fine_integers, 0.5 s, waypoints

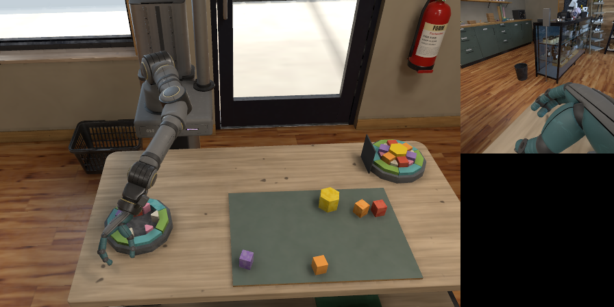R 775 -54 77, 67 23 -70, 26 -96 -7, 45, tips 13 11 104, 20 68 105, 5 68 105. Base. Camera 1419 208 974, -75 3 -66, 5 100 -1
77481,-5391,7679,-27365,-3204,-11210,4461,1253,1092,10442,2035,6782,10513,495,6845,10514,0,0,0

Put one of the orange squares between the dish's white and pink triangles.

77478,-5320,7680,-27382,-3211,-11208,4442,1270,1131,10440,2032,6724,10514,492,6848,10510,17,11045,-16
